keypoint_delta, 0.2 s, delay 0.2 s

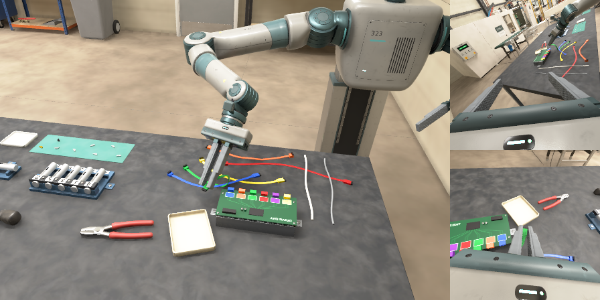R -31 588 722, -35 68 -65, -87 1 49, 13. L 582 447 782, -82 28 -50, -42 30 85, 128. Camera 656, 2 56 83, 100 -3 0

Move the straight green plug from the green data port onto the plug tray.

R478525405456506532483505527 L500500499499500501499500501
